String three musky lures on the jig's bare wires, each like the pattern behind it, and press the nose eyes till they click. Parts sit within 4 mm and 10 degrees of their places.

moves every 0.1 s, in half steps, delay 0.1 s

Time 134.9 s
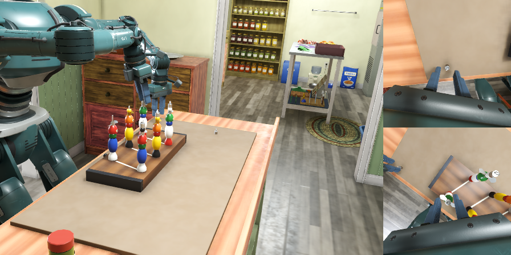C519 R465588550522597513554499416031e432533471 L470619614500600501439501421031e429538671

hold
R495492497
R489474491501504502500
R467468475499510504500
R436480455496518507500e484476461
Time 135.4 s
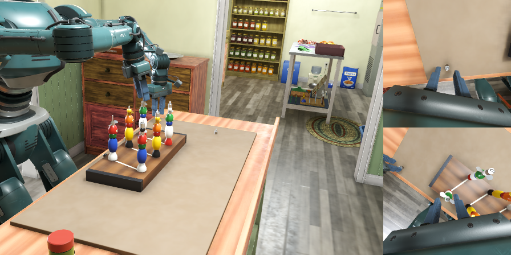C519 R463584549521597513552500415031e431532470 L470619614500600501439501421031e429538671

R419504441493524512500
R419530439494530514500
R429554440495534516500
R446572441495534516500
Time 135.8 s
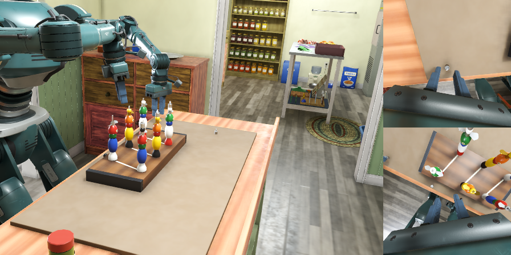C519 R447587537515599506535500406031e428530461 L470619614500600501439501421031e429538671

R461584443495532516500
R473592446496530516500
R481590453498524513500e481544472
R490580467499518511500
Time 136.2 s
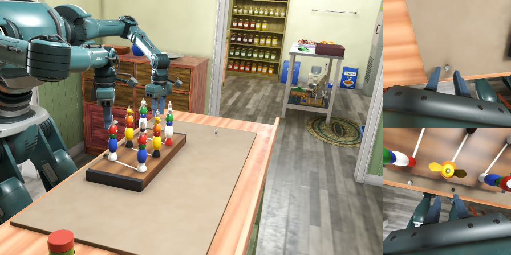C519 R439606524504600501512500401031e423539452 L470619614500600501439501421031e429538671

R494564481500510506500
R497546490499504502500
R499526496
R500510500
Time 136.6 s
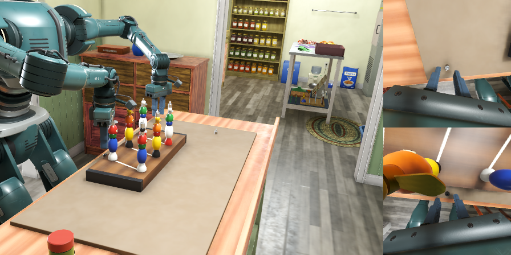C519 R437618521500600500505500400031e421547449 L470619614500600501439501421031e429538671

R500502500
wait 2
R500508500
R500516500
R500524500
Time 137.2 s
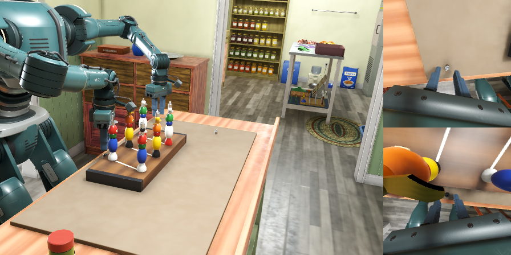C519 R437619520500600500505500400031e421548450 L470619614500600501439501421031e429538671

R500526500
R500522500
R500518500
R500512500
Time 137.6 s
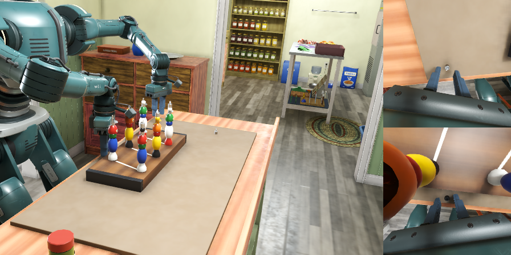C519 R437625520500600500505500400031e421552450 L470619614500600501439501421031e429538671

R500508500
hold
hold
R500500500500500500469
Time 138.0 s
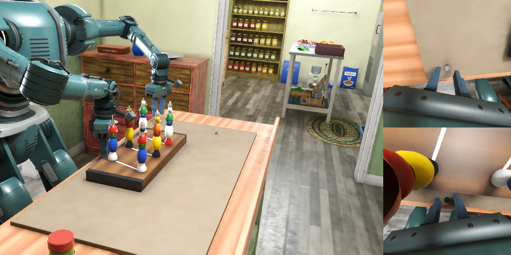C519 R437627520500600500505500400031e421552450 L470619614500600501439501421031e429538671

hold
hold
hold
hold
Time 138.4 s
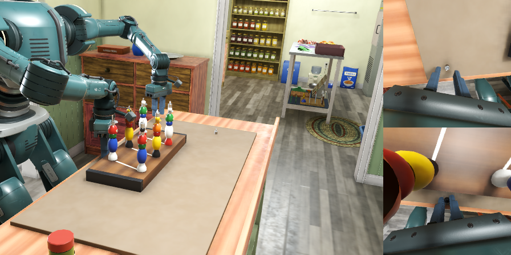C519 R437627520500600500505500400013e421552450 L470619614500600501439501421031e429538671

hold
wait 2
R499478498
R494454494
R485428484e490454476
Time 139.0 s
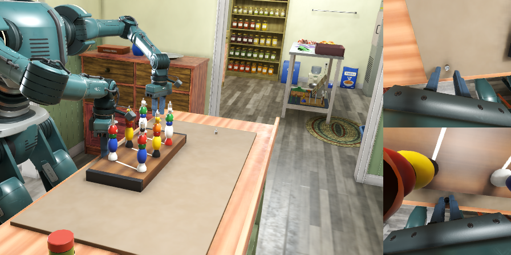C519 R437623520500600500505500400012e420550449 L470619614500600501439501421031e429538671

R475410474e484438469
R477400467e476436463
R484398463
R503400461
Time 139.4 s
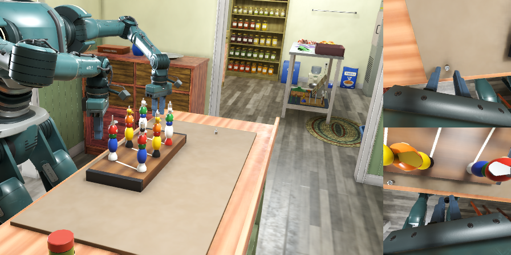C519 R433606515500600500505500400012e417539443 L470619614500600501439501421031e429538671

R522404462
R541408462
R553420461
R556448458
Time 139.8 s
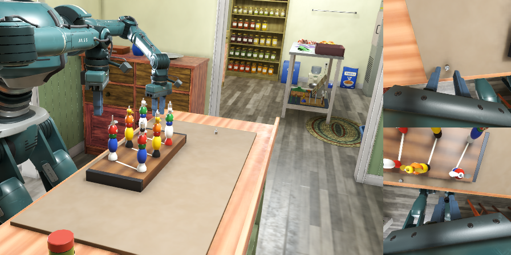C519 R439583506500600500505500400012e409527437 L470619614500600501439501421031e429538671

R550480458
R533508471
R515522487
R503518497
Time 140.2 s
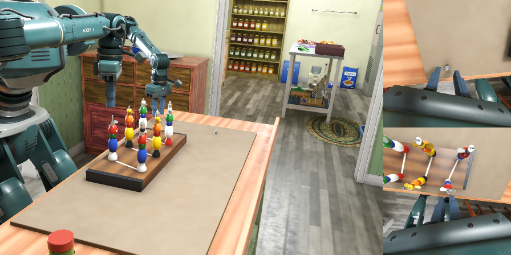C519 R447579499499600500505500400012e408527435 L470619614500600501439501421031e429538671

hold
hold
hold
R500502500
R502504499
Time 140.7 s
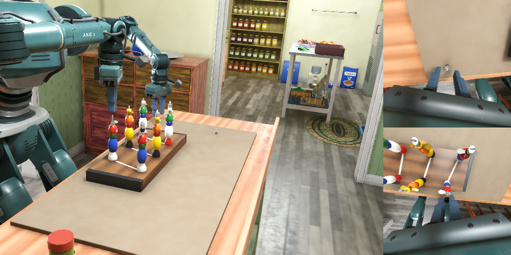C519 R447581498500600500505500400012e408529435 L470619614500600501439501421031e429538671

R502508499
R500510500
R500510500
R500508500
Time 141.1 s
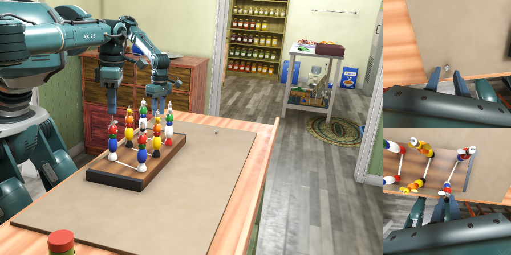C519 R448583498500600500505500400012e408529435 L470619614500600501439501421031e429538671

R500508500
R500510500
R500508500
hold
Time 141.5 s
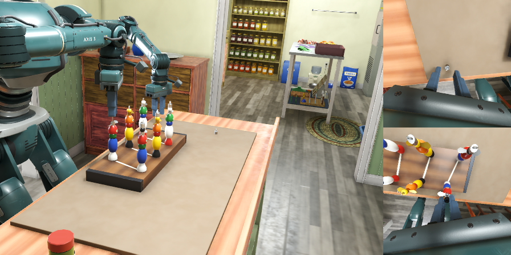C519 R448585498500600500505500400012e408530435 L470619614500600501439501421031e429538671

hold
hold
R500506500e500496500 L500508500
R500514500 L500518500
R500516500 L500524500
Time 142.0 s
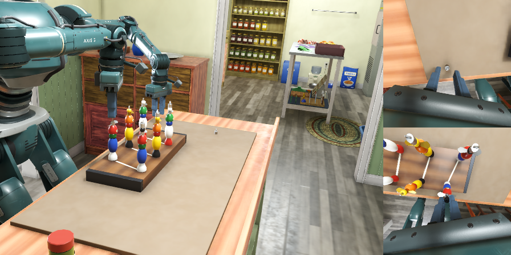C519 R448585498500600500505500400012e408530435 L470620614500600501439501421031e429538671

R500514500500500500519 L500526500
R500508500 L500524500
L500518500
L500512500
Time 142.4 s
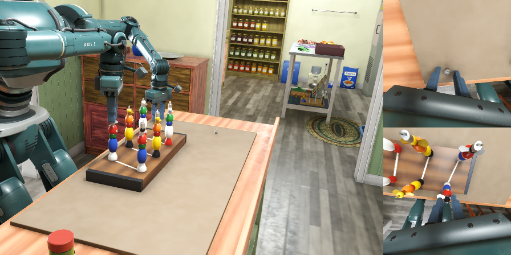C519 R448588498500600500505500400025e408531435 L470625614500600501439500421031e431539669

L500506500
L500502500
hold
L500500500500500500469
hold
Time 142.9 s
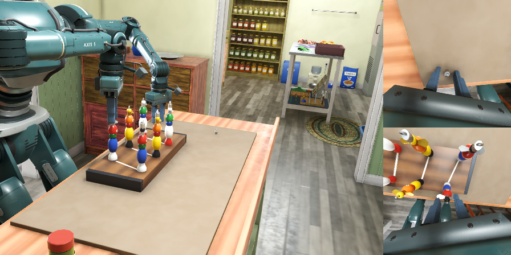C519 R448588498500600500505500400031e408531435 L470627614500600501439500421031e432539669

hold
hold
hold
hold
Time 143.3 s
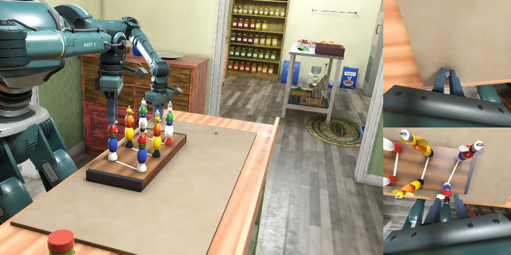C519 R448588498500600500505500400031e408531435 L470627614500600501439500421012e432539669

hold
hold
R500482494 L500482494
R500462479 L499460484500502500500
R497452449 L495440462500508500500
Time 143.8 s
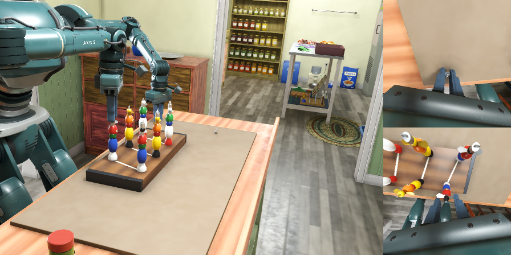C519 R448586497500600500505500400031e408531435 L470624613500600501439500421011e432539669

R496452420 L493428442500512500500
R495458403 L492426427500514500500
R496466399 L490430421501516502500e551470461
R495474397 L490432419501518502500e555464454
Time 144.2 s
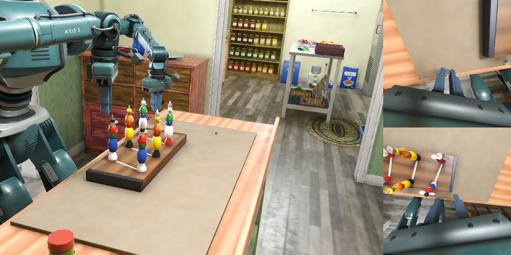C519 R447576480500600500505500400031e397528427 L469609599500600501432501427011e436536666

R493482395e435498472 L490434419500518500500
R490488394 L490436419500520500500
R491492396 L490434419500520500500
R490498407 L489436418498518501500
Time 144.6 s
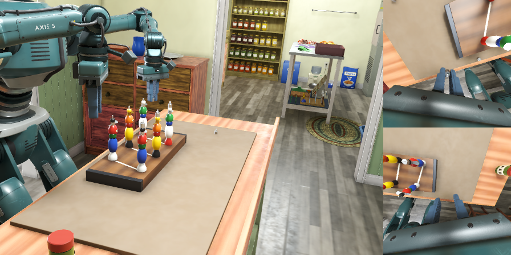C519 R445572457500600500505500400031e382528420 L467594582500600502422501438011e448528655

R491502423 L491438417498518501500
R494504445 L490444413500516500500e539456423
R495502464 L488454412500514500500
R499502482 L489472418500512500500
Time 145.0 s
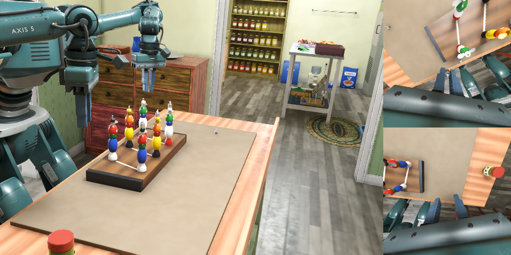C519 R443572442500600500505500400031e374530418 L464581563500600501415501448011e457520640

L491492430498508501500
R501500502 L495510456
L498520480
L498516494500500500500
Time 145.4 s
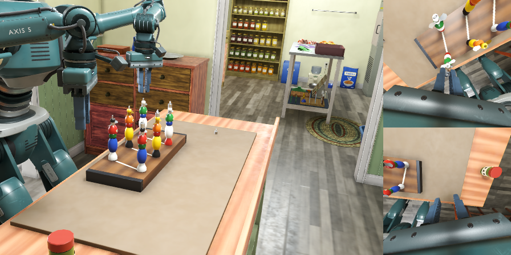C519 R443573440500600500505500400031e373530418 L463581550500600501412501452011e463517626

L500506500
hold
hold
L500502500
L500506500
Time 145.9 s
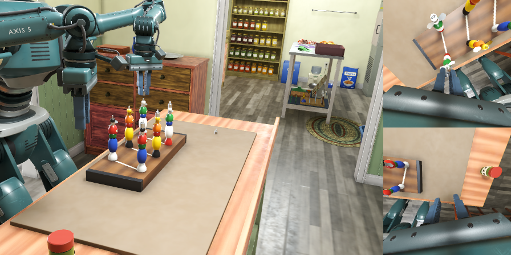C519 R443572440500600500505500400031e373530418 L462582550500600501412501452011e463518625

L500508500
L500508500
L500510500
L500510500
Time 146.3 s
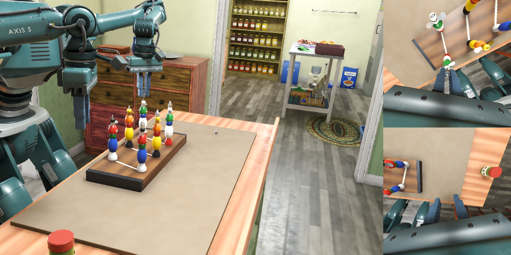C519 R443572440500600500505500400031e373530418 L463584550500600501412501452011e463518625

L500508500
L500508500
L500506500
hold
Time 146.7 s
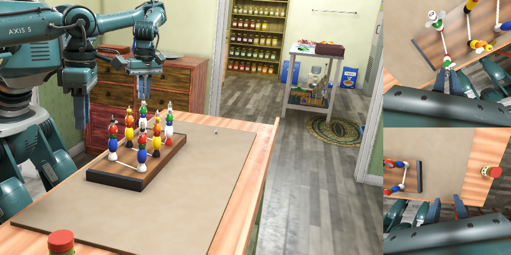C519 R443572440500600500505500400031e373530418 L462586550500600501412501452011e464519624

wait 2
L500504500
L500508500
L500510500
L500514500
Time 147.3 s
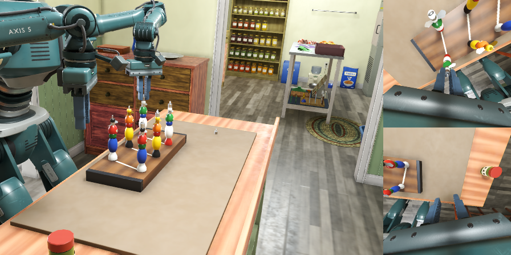C519 R443572440500600500505500400031e373530418 L463586550500600501412501452011e464520624

L501518502
L499522502
L499524502
L499528502
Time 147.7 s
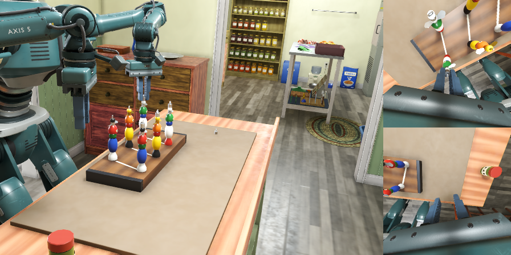C519 R443572440500600500505500400031e373530418 L462587550501600500412501452011e464520624

L501534504e503508495
L502502501
hold
hold
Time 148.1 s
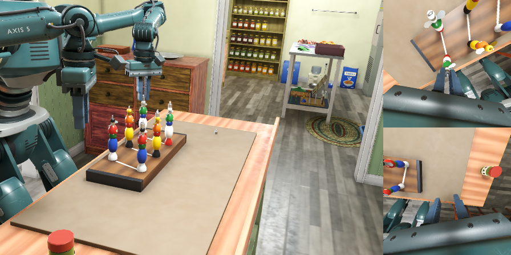C519 R443573440500600500505500400031e373530418 L462587550500600501412501452011e464519624

L498502501
hold
hold
L499502502500500500519
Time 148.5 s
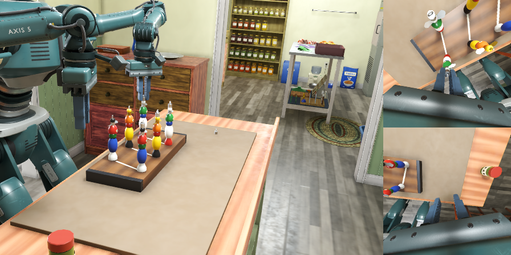C519 R443572440500600500505500400031e373530418 L463587550500600501412501452011e464519624

hold
hold
hold
hold
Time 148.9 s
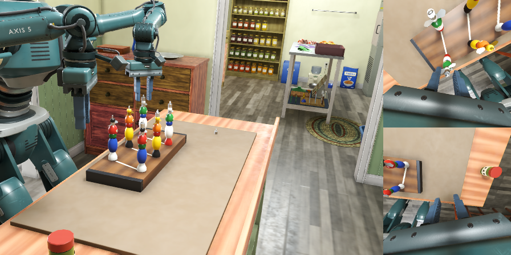C519 R443572440500600500505500400031e373530418 L462587550500600501412501452030e464520624

hold
R498504520 L506480500
R497506545 L518462503
R495508573501504498500 L544456514
R495510594501506496500 L569464527
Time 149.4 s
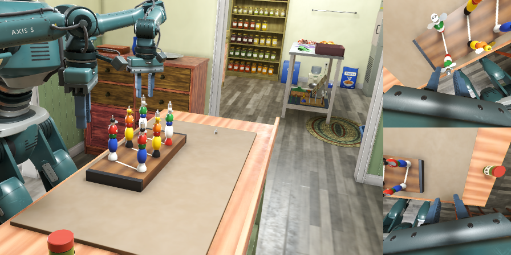C519 R443573445500600500505500400031e374530418 L464583550500600501412501452030e463518625

R494512602500508494500 L581490540
R492514603500508494500e537490512 L584518549500498500500
R487518602500510494500 L584536556500490500500
R485520601500510492500 L580544555500480500500
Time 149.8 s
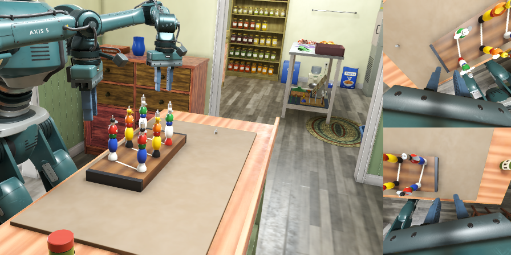C519 R441576466504600500500500400031e381530420 L481580558500600501412500452030e462520631

R485524601501512491500 L579548553501472498500
R486526598501512491500 L579550551501468498500
R490532597500512492500 L579552551500468500500e502518501
R495534598500512492500 L576552550500470500500e505522496
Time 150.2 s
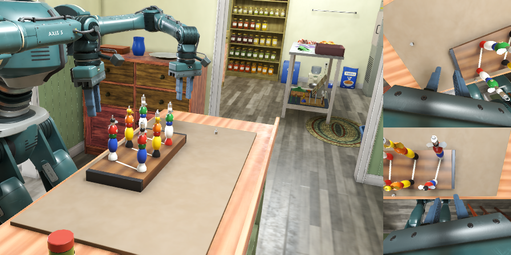C519 R438581488511599498491499400031e394529425 L498590570500600501423501436030e461526634

R503536597500512492500 L575552548499474498500e508528491
R508538596500512492500 L575556548499480498500e510530484
R512540595500512492500 L574560549501488498500
R514540594500512492500 L568562544
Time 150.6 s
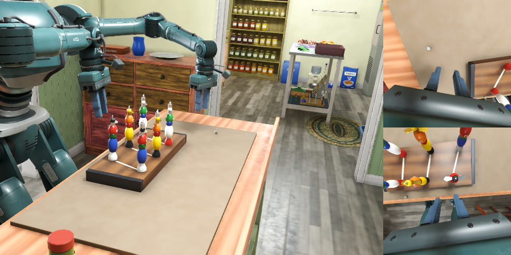C519 R439590512517598496481499402031e417532444 L517604582499600501438500421030e464534631

R516542593500510492500 L557562535
R520542592500508492500e556520594 L543558524
R522542592500508494500e547522599 L525544513
R522544592500508494500e538528597 L510530505e501512489
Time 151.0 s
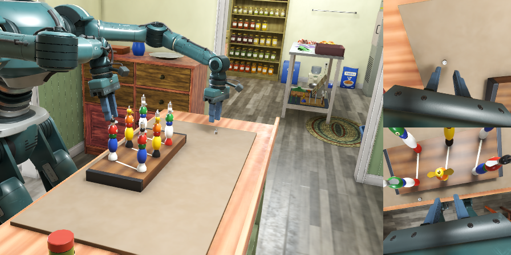C519 R443599533523597493474499403031e430537465 L528617589499600502439501421030e466542625

R521550590e527534594 L504516501e504510493
R520552584e518536586 L502504499500500500500
R517552570e510534572
R515550554
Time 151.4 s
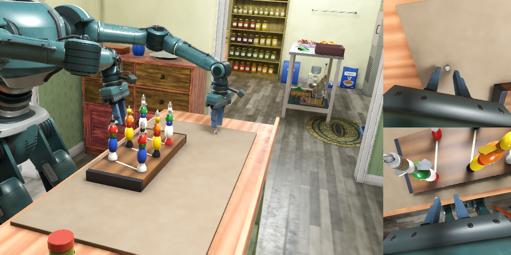C519 R447609550524597492471499404031e434542481 L529620589499600501439500421030e466543624

R509540531
R504530513
R501516504
hold
